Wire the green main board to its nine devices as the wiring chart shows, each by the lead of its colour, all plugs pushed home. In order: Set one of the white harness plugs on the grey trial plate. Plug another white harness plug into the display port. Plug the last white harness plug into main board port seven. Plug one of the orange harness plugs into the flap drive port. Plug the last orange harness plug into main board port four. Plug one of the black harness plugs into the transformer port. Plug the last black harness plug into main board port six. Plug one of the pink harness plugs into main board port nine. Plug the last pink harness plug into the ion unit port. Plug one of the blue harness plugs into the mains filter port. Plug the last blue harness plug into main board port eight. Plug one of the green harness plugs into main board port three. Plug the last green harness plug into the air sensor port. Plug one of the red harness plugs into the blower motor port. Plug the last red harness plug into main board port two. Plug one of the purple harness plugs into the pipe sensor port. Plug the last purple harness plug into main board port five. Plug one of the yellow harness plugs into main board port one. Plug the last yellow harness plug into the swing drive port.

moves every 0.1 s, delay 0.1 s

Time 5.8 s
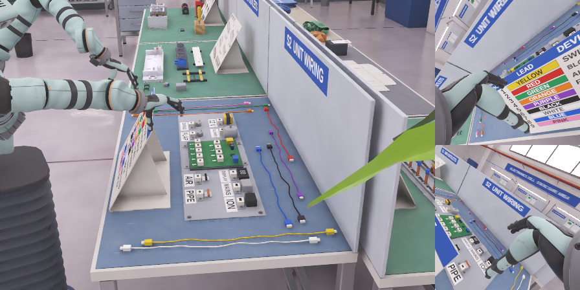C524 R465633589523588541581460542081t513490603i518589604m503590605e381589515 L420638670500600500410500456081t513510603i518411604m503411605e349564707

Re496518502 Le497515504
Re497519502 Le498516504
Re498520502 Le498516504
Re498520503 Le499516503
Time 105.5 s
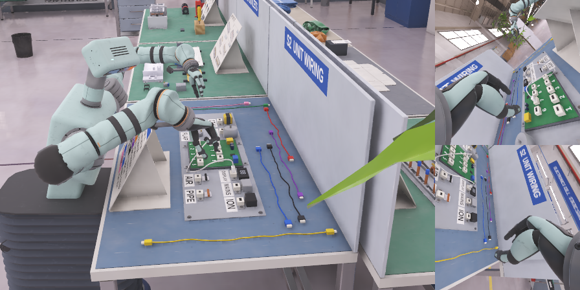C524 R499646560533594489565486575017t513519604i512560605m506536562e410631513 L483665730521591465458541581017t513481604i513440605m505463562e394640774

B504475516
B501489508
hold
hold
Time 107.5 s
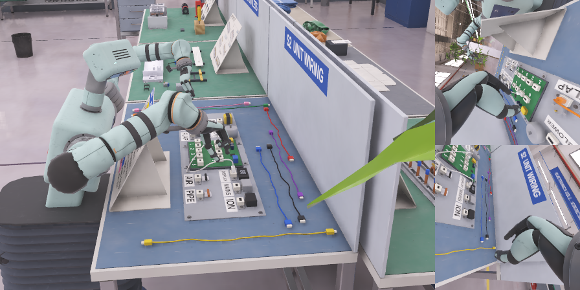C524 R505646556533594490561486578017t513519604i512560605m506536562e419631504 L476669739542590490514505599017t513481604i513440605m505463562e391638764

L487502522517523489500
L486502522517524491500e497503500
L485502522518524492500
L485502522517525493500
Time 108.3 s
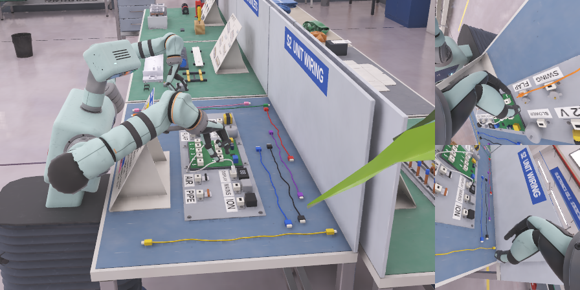C524 R505646556533594490561486578017t513519604i512560605m506536562e419631504 L464671759561579493569452554017t513481604i513440605m505463562e385639763

L482503520515526501500
L481504520514527503500e495497498
L480505520513527504500
L480505520512528506500
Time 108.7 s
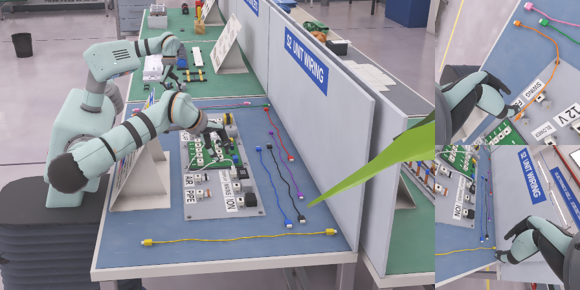C524 R505646556533594490561486578017t513519604i512560605m506536562e419631504 L457674768556582486583445512017t513481604i513440605m505463562e382637762

L479506519511528508500
L479507518509527510500
L479507518508527512500
L478508518507527513500e499492497
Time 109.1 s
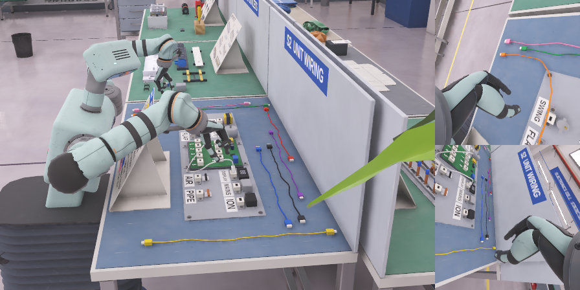C524 R505646556533594490561486578017t513519604i512560605m506536562e419631504 L449677775542588479584454473017t513481604i513440605m505463562e379633760

L478509517506527514500e500494498
L478510517504526516500
L479510517503525517500
L480511517502525518500
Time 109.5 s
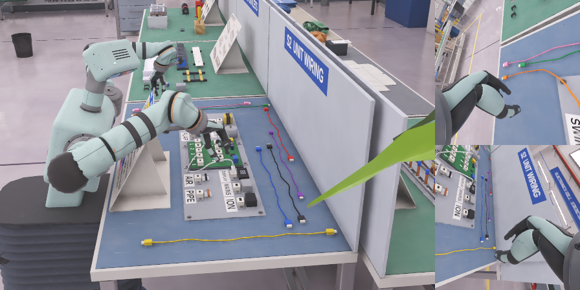C524 R505646556533594490561486578017t513519604i512560605m506536562e419631504 L438681783513596476573474437017t513481604i513440605m505463562e378629758

L480512516501524519500
L480513516500523519500
L480515516499523520500e507499502
L480517516499522521500e509502503
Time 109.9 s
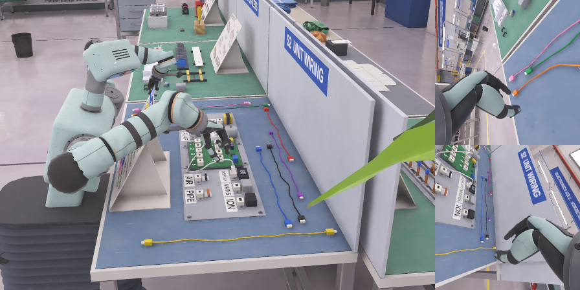C524 R505646556533594490561487578017t513519604i512560605m506536562e419631504 L427688792473594480545494411017t513481604i513440605m505463562e380626757

L480520516498521522500
L482523515497520521500
L484522511498515516500
L488519506499510510500
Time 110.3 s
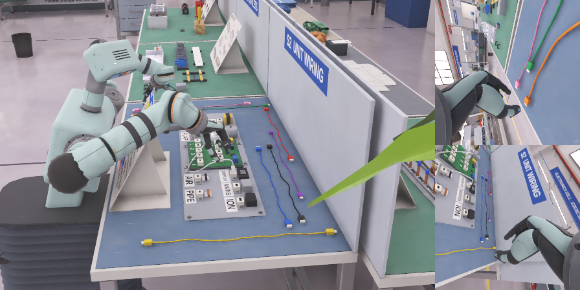C524 R505646556533594490561486578017t513519604i512560605m506536562e419631504 L418696799439579491515500401017t513481604i513440605m505463562e385627759

L493511503500505505500
L496504501
L499500500500500500500
hold
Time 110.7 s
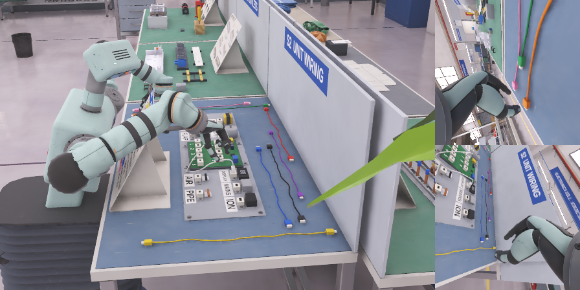C524 R505646556533594490561486578017t513519604i512560605m506536562e419631504 L414702801431572496506500400017t513481604i513440605m505463562e387628760

hold
hold
hold
L494506501500491500500
L489514502501483500500
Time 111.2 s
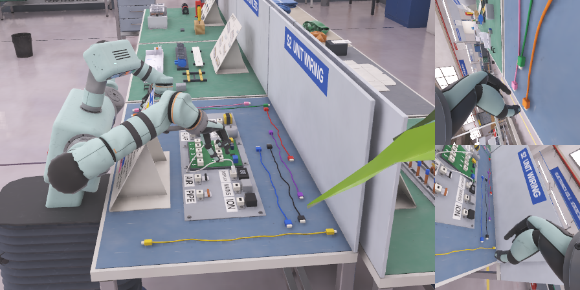C524 R505646556533594490561486578017t513519604i512560605m506536562e419631504 L414703801431572494508500400017t513481604i513440605m505463562e387628760

L488517501501487500500
L488515498
L490511497
L493508497500500500500
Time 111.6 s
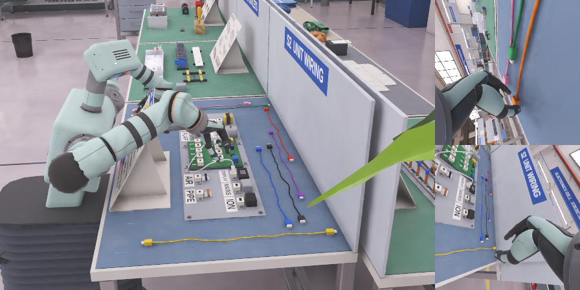C524 R505646556533594490561487578017t513519604i512560605m506536562e419631504 L410710801432572485523501403017t513481604i513440605m505463562e391631762

L496504499
hold
hold
hold
Lt501498500i500502500
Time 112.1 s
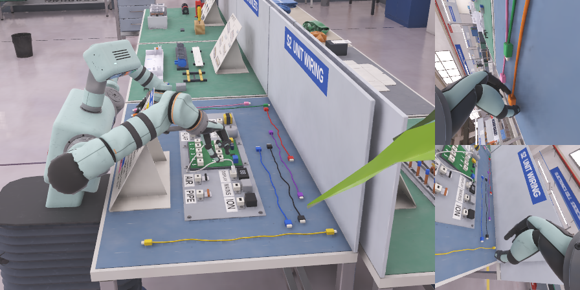C524 R505646556533594490561486578017t513519604i512560605m506536562e419631504 L408712801432572484523501403016t512481604i513440605m505463562e391631762

Lt501496500i500504500
hold
Lt501495500i500505500
Lt501495500i500505500
Lt501495500i500505500
Lt501495500i501506500
Lt501495500i501507500
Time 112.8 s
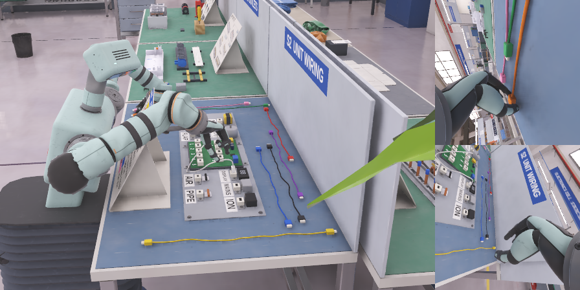C524 R505646556533594490561486578017t513519604i512560605m506536562e419631504 L408712801432572485523501403011t511477605i512443606m505463562e391631762

Lt501495500i501508500
Lt501495500i501510499
Lt501495500i502511499
Lt501499499
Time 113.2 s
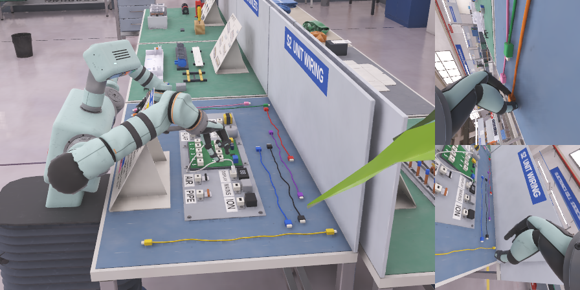C524 R505646556533594490561486578017t513519604i512560605m506536562e419631504 L408712801432572485523501403006t512472605i512445607m505463562e391631762

Lt501495498i502512497
Lt502490497i503515495m500500497
Lt501487496i503518494
Lt501488496i503518494
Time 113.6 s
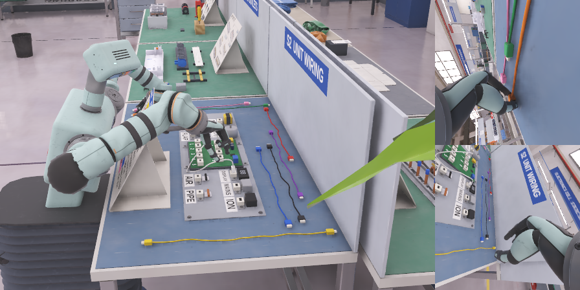C524 R505646556533594490561486578017t513519604i512560605m506536562e419631504 L408712801432572485523501403004t512472604i512447607m505463562e391631762

Lt501488496i503519494m500500497
hold
Lm500500497
L499498498
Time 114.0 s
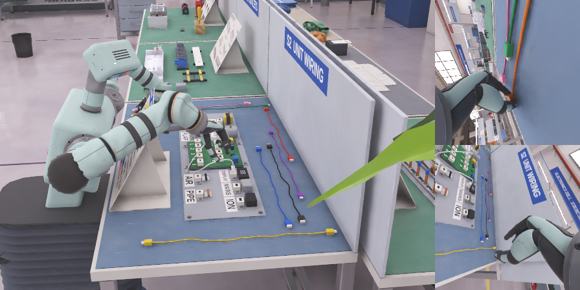C524 R505646556533594490561486578017t513519604i512560605m506536562e419631504 L408712801432572485523501403003t512471604i512447607m506463558e391631762

L500486498499500498500m500500497
L503471497499499495500t501490497i503516495e483491494
L511457491497498487500t501490497i502513495m500500498
L518449485495497480500t501489497i502514495m500500498
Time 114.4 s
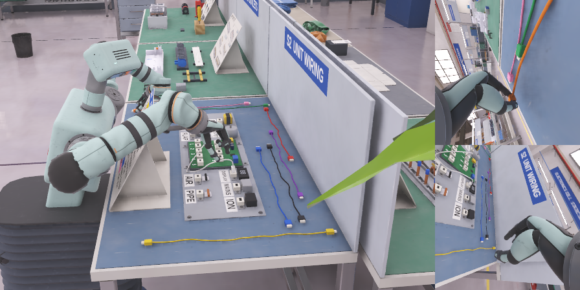C524 R505646556533594490561487578017t513519604i512560605m506536562e419631504 L410704800437575483524498403004t512472605i513449607m506463555e387629760

L524452481494497475500t501487496i502515495m500499498
L528460479492496472500t502486496e472501490
L530468477491496471500e476510494
L531473476490496471500e480514497
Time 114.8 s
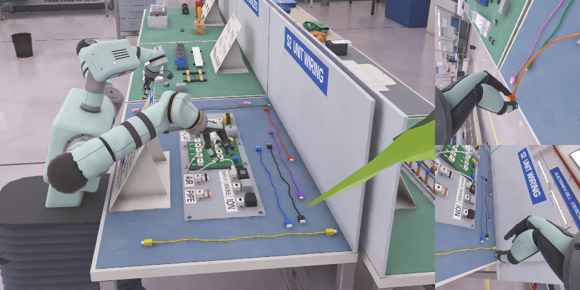C524 R505646556533594490561486578017t513519604i512560605m506536562e419631504 L422685791471592473524480405004t512473605i513450607m506462553e373625754

L533476474488496471500
L534478472487496471500
L536481468485496472500
L538483465484496473500e498526508
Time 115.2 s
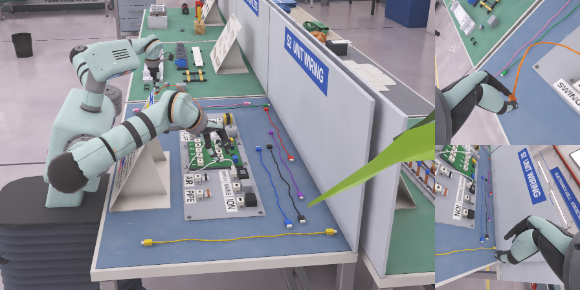C524 R505646556533594490561486578017t513519604i512560605m506536562e419631504 L439676779512589457515455412004t513473605i513450607m506462553e366631753

L540484463483497475500e503527510
L540485460482497477500e508524510
L539487458481497481500e512521510
L538488457481498484500
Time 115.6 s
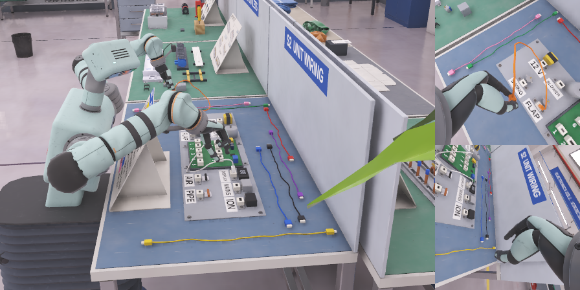C524 R505646556533594490561487578017t513519604i512560605m506536562e419631504 L455670764540570441502435424004t513473605i513450607m506462553e366642757

L537489455481499487500
L536490453481500490500
L534491451482501495500e528499510
L532493449483502499500e534494510
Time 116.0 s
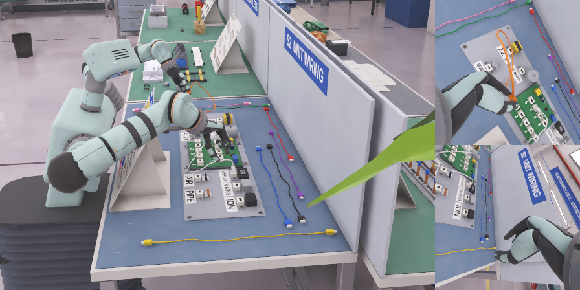C524 R505646556533594490561487578017t513519604i512560605m506536562e419631504 L474664741552540424488416448004t513473605i513450607m506462553e374646761

L530496447486503504500e540485508
L527498446490505508500
L523504445497508514500
L520508445504509519500
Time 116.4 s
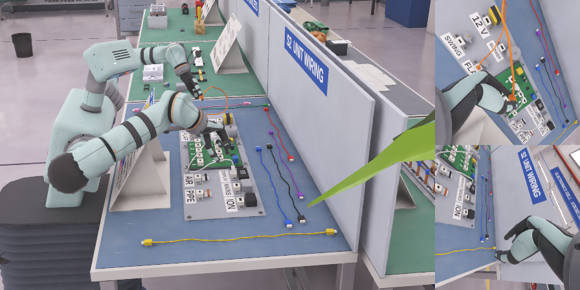C524 R505646556533594490561487578017t513519604i512560605m506536562e419631504 L487663718544530415493407463004t513473605i513450607m506462553e391640764

L515512450512509520500e568464484
L511515458519509518500
L507516467524508515500t500488496i502513495
L504517472527506512500t500491498i501509497
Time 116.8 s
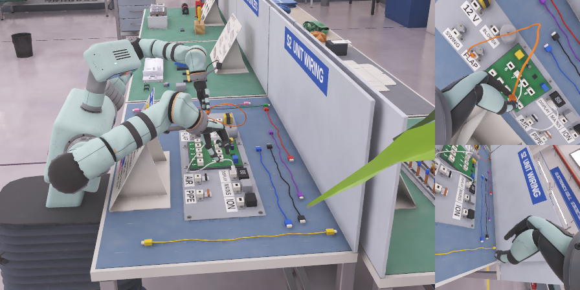C524 R505646556533594490561487578017t513519604i512560605m506536562e419631504 L493671698520558421513418444004t513473605i513450607m506462553e419625758

L502518476529506509500t500492498m500500501
L502519478529506507500t501491498m500501502
L501522480529505505500i501508498e543480448
L500525482530505503500m500500502
